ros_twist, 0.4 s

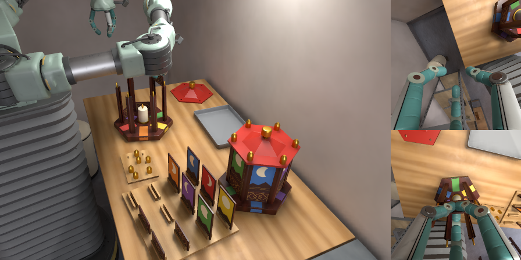R 524 -91 207, -4 -2 -100, -50 -86 3, 0, tips 0 -7 146, 6 2 145, -9 6 146. L 450 222 283, 0 0 -100, 0 -100 0, 43, tips 0 30 147, 25 -15 147, -25 -15 147. Base. Camera 60 -1008 713, 46 66 -60, 83 -55 4

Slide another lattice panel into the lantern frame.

right_twist: {linear: {x: 0.001, y: 0.000, z: -0.064}, angular: {x: 0.01, y: 0.10, z: 0.00}}
right_gripper: {position: 0.000}
right_thumb: {thumb_x: 0.000, thumb_y: -0.016, thumb_z: 0.009}
right_index: {index_x: 0.019, index_y: 0.011, index_z: 0.016}
right_middle: {middle_x: -0.019, middle_y: 0.011, middle_z: 0.014}
left_twist: {linear: {x: 0.000, y: 0.000, z: 0.000}, angular: {x: 0.00, y: 0.00, z: 0.00}}
left_gripper: {position: 0.044}
left_thumb: {thumb_x: 0.000, thumb_y: 0.000, thumb_z: 0.000}
left_index: {index_x: 0.000, index_y: 0.000, index_z: 0.000}
left_middle: {middle_x: 0.000, middle_y: 0.000, middle_z: 0.000}
cmd_vel: {linear: {x: 0.000, y: 0.000}, angular: {z: 0.000}}
